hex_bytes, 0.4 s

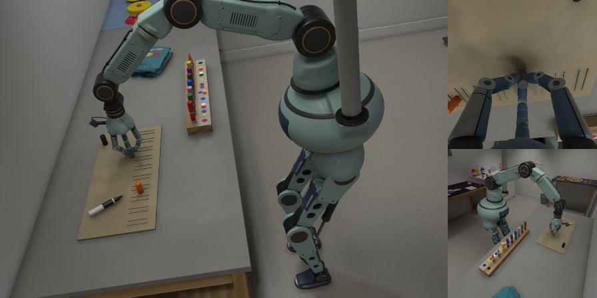R -447 895 1119, 0 100 0, 59 0 81, 14, tips 0 -14 146, 13 8 146, -14 8 146. Base. Camera 1720, -9 64 76, 99 13 0

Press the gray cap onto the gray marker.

80983A715800800800E2880089778D76379D75A8A27A8752800800800
